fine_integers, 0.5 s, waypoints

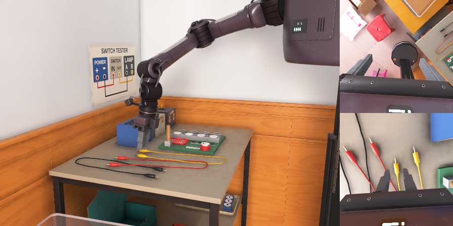R 516 -384 51, 13 -12 -98, -70 -71 0, 29. L 487 202 523, 0 0 -100, 0 -100 0, 110. Base. Camera 814 724 413, -34 -92 -21, -94 34 0
51579,-38357,5097,28353,-11697,2521,2918,48690,20232,52279,-31406,4,35,11000,0,0,0

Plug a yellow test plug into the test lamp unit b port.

51572,-38341,1591,28527,-11182,2485,2918,48670,20183,52285,-31414,4,22,11000,84,11,7
